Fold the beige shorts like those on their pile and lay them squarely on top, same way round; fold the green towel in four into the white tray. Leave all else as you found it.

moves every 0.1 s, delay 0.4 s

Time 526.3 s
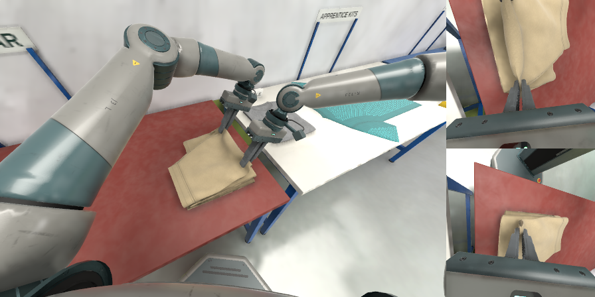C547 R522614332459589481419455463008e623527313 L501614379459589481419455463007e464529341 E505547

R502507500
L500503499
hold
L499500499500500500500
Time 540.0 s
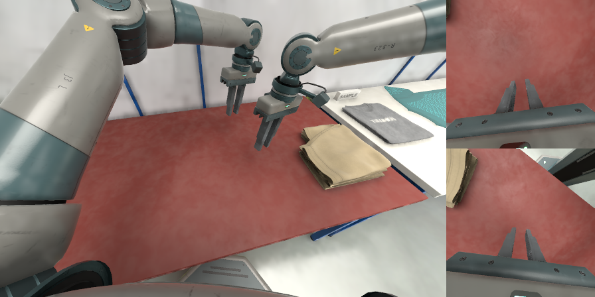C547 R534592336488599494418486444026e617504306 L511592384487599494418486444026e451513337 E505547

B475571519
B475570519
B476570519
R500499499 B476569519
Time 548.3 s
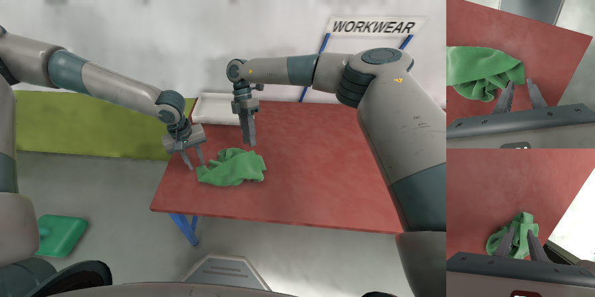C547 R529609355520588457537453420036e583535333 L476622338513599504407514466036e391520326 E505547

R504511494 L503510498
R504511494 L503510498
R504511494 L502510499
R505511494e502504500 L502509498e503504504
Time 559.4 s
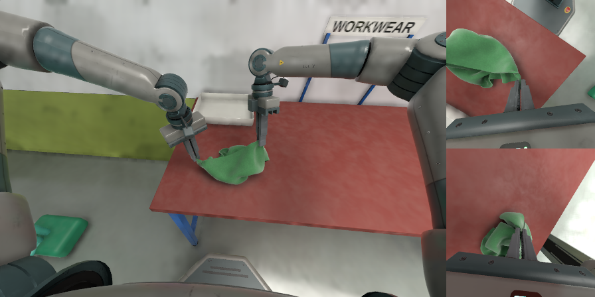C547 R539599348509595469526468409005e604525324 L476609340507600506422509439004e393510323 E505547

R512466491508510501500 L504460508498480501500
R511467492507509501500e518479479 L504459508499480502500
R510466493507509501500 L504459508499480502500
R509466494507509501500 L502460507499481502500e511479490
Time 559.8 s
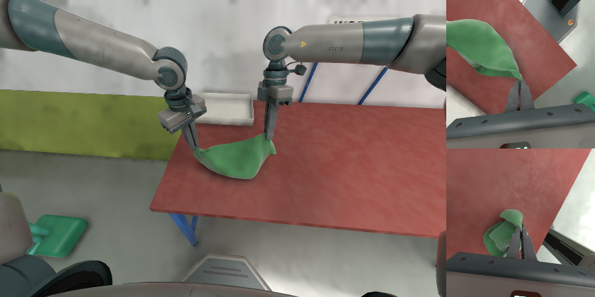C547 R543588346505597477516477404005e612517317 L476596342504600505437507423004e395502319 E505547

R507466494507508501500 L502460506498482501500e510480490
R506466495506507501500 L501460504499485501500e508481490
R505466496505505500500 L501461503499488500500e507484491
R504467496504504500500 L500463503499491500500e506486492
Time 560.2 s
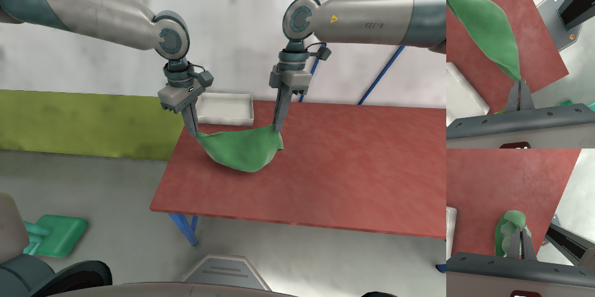C547 R546577344501599486506486401005e618509309 L478581345501600504457504410004e398494316 E505547

R503467496504504499500 L500464503499492500500e507487492
R503468497503503500500 L500465502499492500500
R502470497503503500500 L500466501499492501500
R502471498503503500500 L500468501499492501500
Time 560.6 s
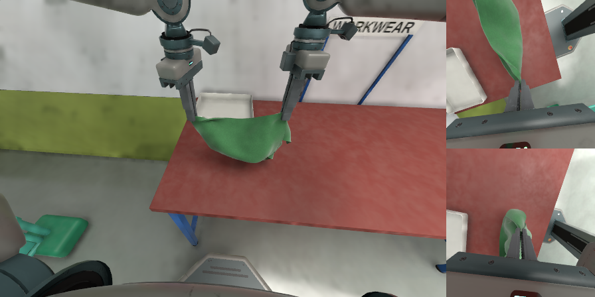C547 R548565343500600492499492400005e621503304 L478568347500600503472503404004e400488312 E505547

R502473498503503499500 L501470501499493501500
R501475498503503499500 L500472501499494500500e508490494
R500477498 L500475500500494500500
R500479498502502500500 L500478499500495500500
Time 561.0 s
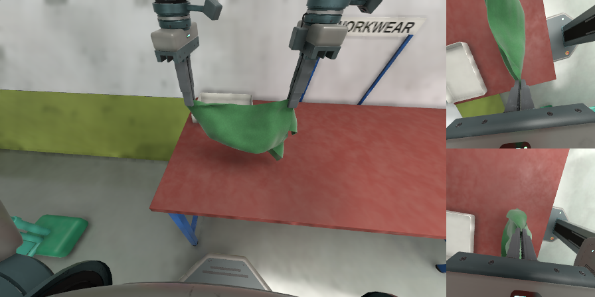C547 R549555342499600496495496400005e621498300 L478556348500600501481501402004e402484309 E505547

R500482499502502500500 L500481499500495500500
R500488499 L500487500
Re498496498
hold
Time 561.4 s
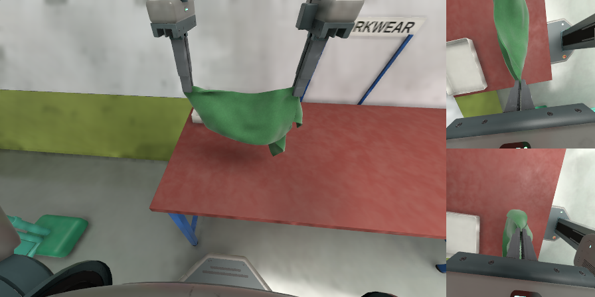C547 R550546342500600499492499400005e620494298 L478547349500600501488501401004e404480306 E505547

hold
hold
L500499498
hold
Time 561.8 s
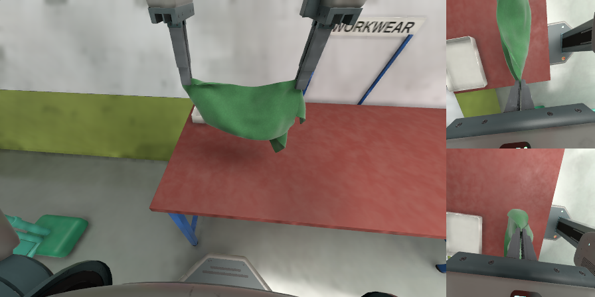C547 R550544342500600500491500400005e619493297 L478544349500600500491500400004e405479306 E505547

hold
hold
hold
hold
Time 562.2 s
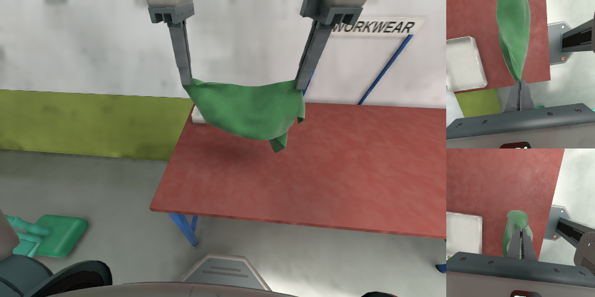C547 R550544342500600500491500400005e619492296 L478544349500600500491500400004e405479306 E505547

hold
hold
hold
hold
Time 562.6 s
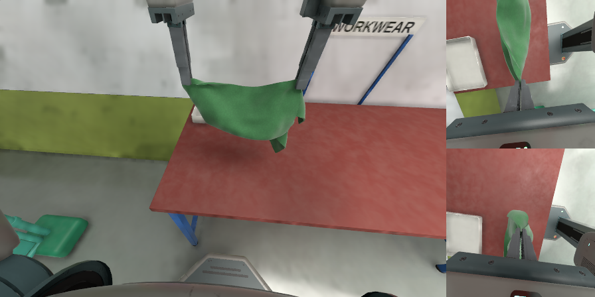C547 R550544342500600500491500400005e619492296 L478544349500600500491500400004e405479306 E505547

hold
hold
hold
hold
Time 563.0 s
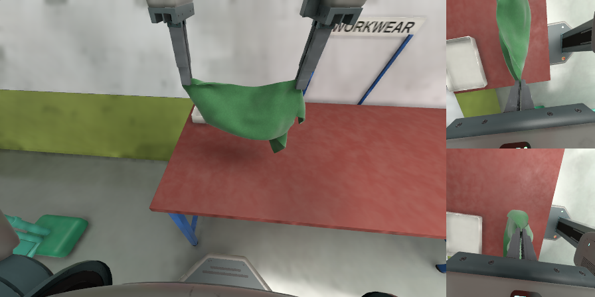C547 R550544342500600500491500400005e619492296 L478544349500600500491500400004e405479306 E505547

hold
hold
hold
hold
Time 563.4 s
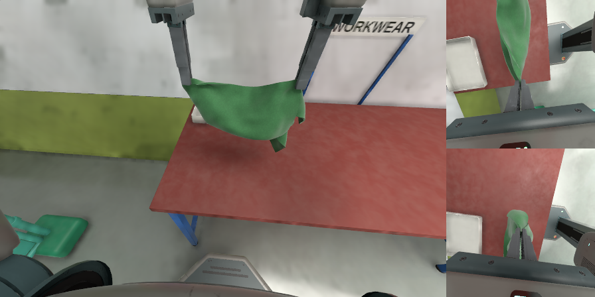C547 R550544342500600500491500400005e619492296 L478544349500600500491500400004e405479306 E505547

hold
hold
hold
hold
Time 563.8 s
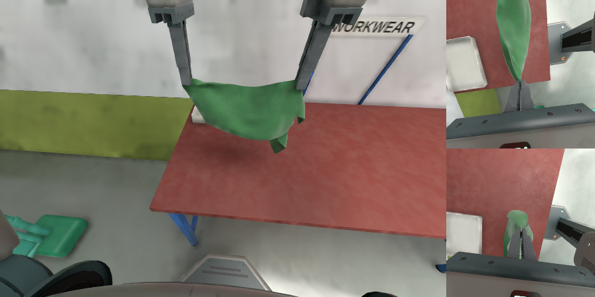C547 R550544342500600500491500400005e619492296 L478544349500600500491500400004e405479306 E505547

hold
hold
hold
hold
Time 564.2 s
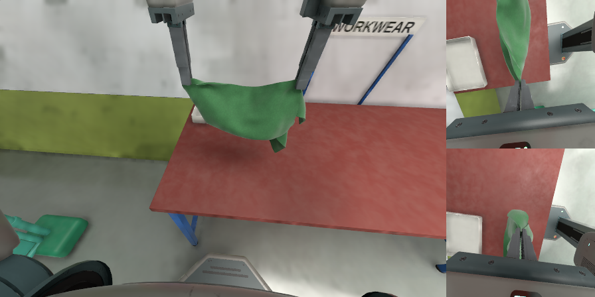C547 R550544342500600500491500400005e619492296 L478544349500600500491500400004e405479306 E505547

hold
hold
hold
hold
hold
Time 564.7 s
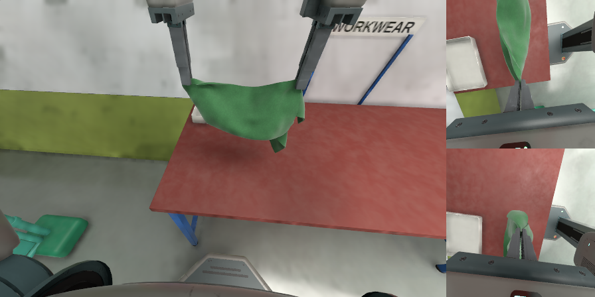C547 R550544342500600500491500400005e619492296 L478544349500600500491500400004e405479306 E505547

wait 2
R500505499501500500500 L499504498
R500511499 L499510497
R500516499 L499516497
R500519499 L500519498e499506506
R500521498 L500521499e499506507
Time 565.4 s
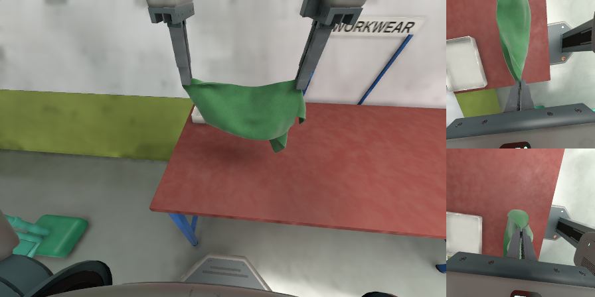C547 R550544342500600500491500400005e620493296 L478544349500600500491500400004e405479306 E505547

R499523498 L500523498e499507507
R499525498 L499525498e499509508
R499526499 L499526498e499510509
R500527499 L500527499e499510510
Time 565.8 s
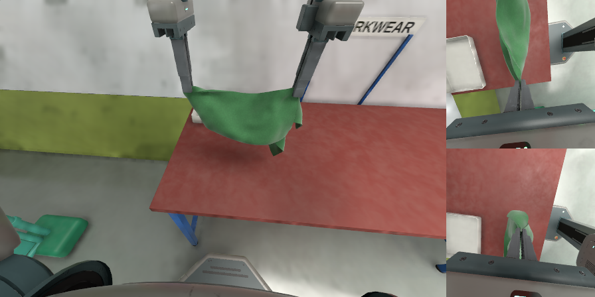C547 R550551342500600500491500400005e621496298 L478551348500600500491500400004e404481307 E505547

R500528500 L500529499e500511511
R500530502500500501500 L500530501499500500500e501512512
R500531504499500501500 L500531504e503514514
R501532508 L500532508498500500500e505516516
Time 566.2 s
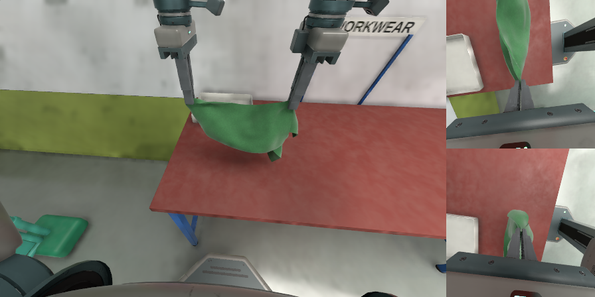C547 R549560342500600500491500400005e623499299 L478560348500600500491500400004e403484310 E505547

R501532511498500500500 L501532511498500500500e506518518
R501532514497500500500 L501533513497500500500e508520520
R501533515497500500500 L501533515497500500500e509521521
R501533516497500501500 L501533516496499500500e510522521
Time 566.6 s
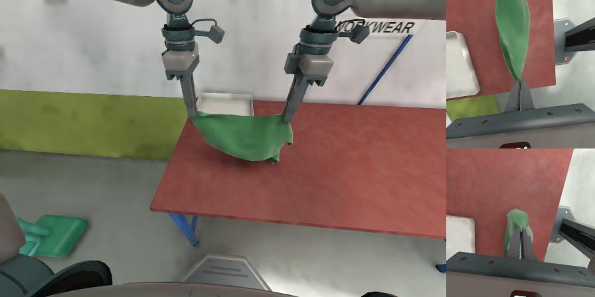C547 R550571344500600499491499400005e624505302 L478571350499600499491499400004e403488314 E505547

R501533516497500501500 L501533516496499500500
R502532516496500501500 L501533516496500500500
R502532516496500500500 L502533516496500500500
R501532516495500500500 L502532516495500501500e514525520
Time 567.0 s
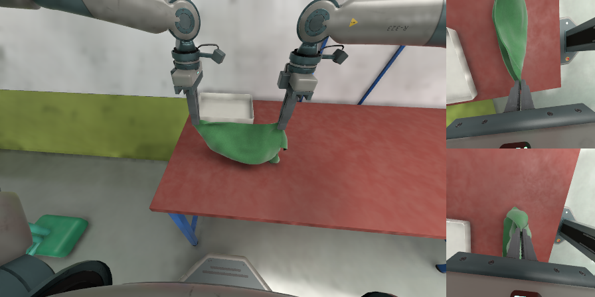C547 R550583349499600495491495401005e623512307 L479583355499600494491494401004e406495320 E505547

R501532517495501500500 L501532517495500501500e516526520
R501531517494500501500 L501531517494500501500e516527519
R502530518494500501500 L501530517494500500500e516529519
R502529518494500501500 L501529517494500500500
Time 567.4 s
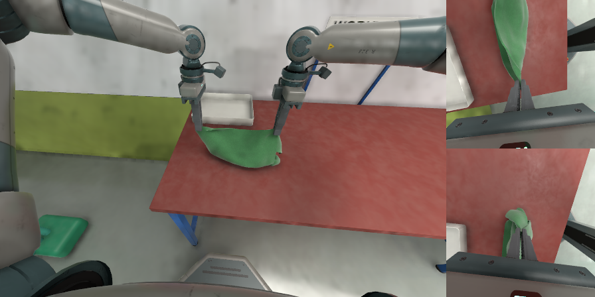C547 R551595355499599489491489401005e620519312 L479595361499599488491488401004e410504327 E505547

R501527518494500500500 L502527517494500500500
R501526517494500500500 L502526518495500501500
R502524517494500500500 L502524518495500501500
R502523518495500501500e479521516 L502523518495500501500
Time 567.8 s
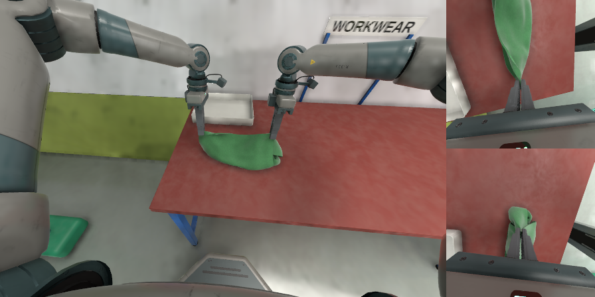C547 R551606361498598482491481402005e616527318 L480606367498598481491481402004e415513333 E505547

R502521518495500501500e478519515 L501521517494500501500
R502520517495500500500 L501520517495500501500
R501518516495500500500 L501518516495500500500
R501516516495500500500 L502516516495500500500
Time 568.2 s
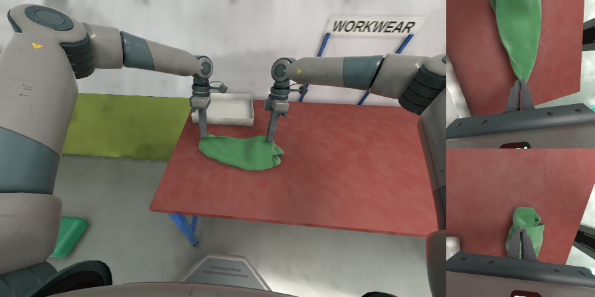C547 R552615368497597474491474404005e610535323 L480615374497596474491474404004e421523339 E505547

R501514515496500500500 L501515515496500500500
R501512513496500500500 L501513513496500501500
R501511511497500500500 L501511511497500501500e525519505
R500507507498500500500 Le519513504
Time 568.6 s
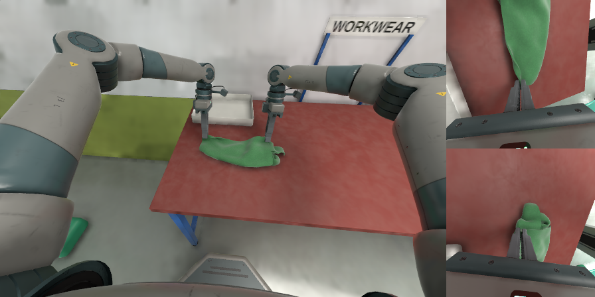C547 R552622374497594467492467406005e603541327 L481622380497594467491467406004e428532342 E505547

hold
L500500500500500500500
hold
hold
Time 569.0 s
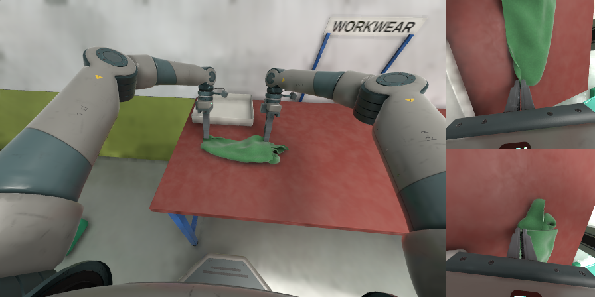C547 R553626379496593463492463408005e596546330 L481627385496593463491463408004e435538344 E505547

R500500499
R500498499500500500510
hold
hold
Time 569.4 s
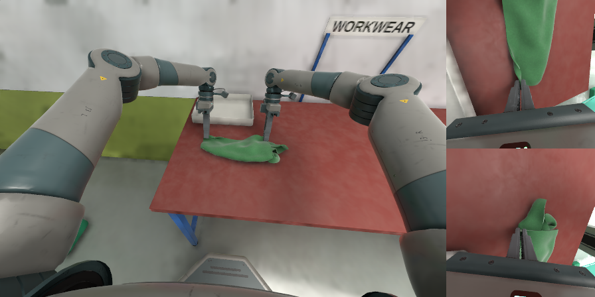C547 R553626379496593463492463408005e596546331 L481627385496593463491463408004e435539344 E505547

hold
hold
hold
hold
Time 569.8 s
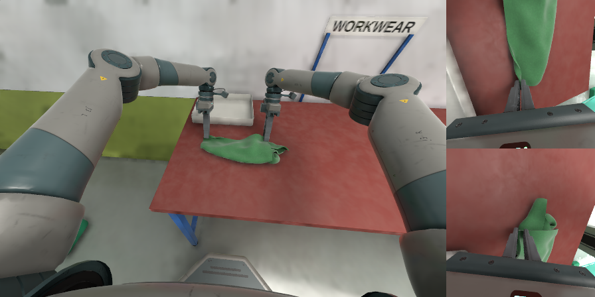C547 R552626379496593462492462408015e596546330 L481627385496593463491463408004e435539344 E505547

R500497499
R500495500
R500494500
R500494500
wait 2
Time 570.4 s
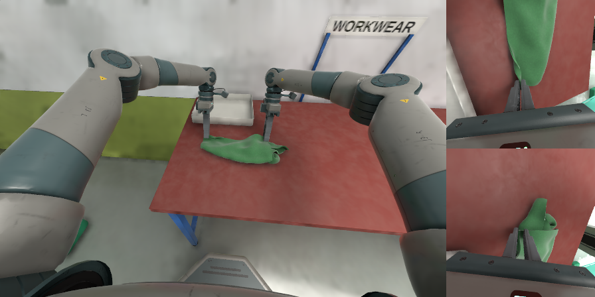C547 R553626379496593463492462408015e596546330 L481627385496593463491463408004e435539344 E505547

hold
R499499498
R497499498501500500494
hold
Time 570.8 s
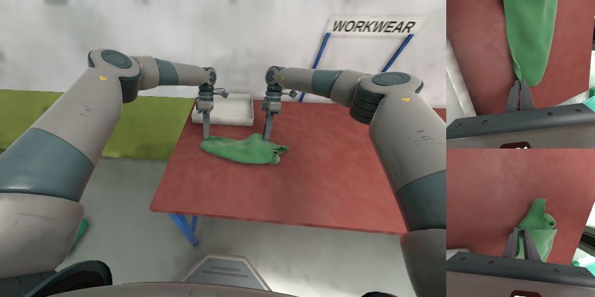C547 R553624379496593463492462408015e595545330 L481627385496593463491463408004e435539344 E505547

hold
hold
hold
hold
hold
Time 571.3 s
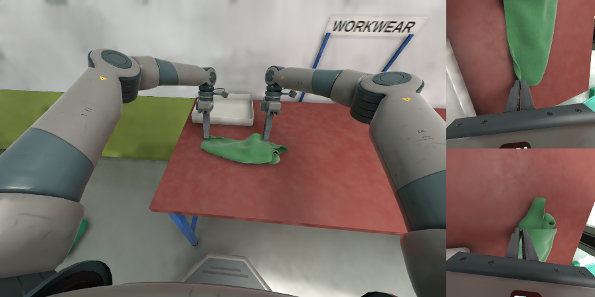C547 R552624379496593463492463407008e596545330 L481627385496593463491463408004e435539344 E505547

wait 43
R500499499500500500495
hold
hold
hold
hold
hold
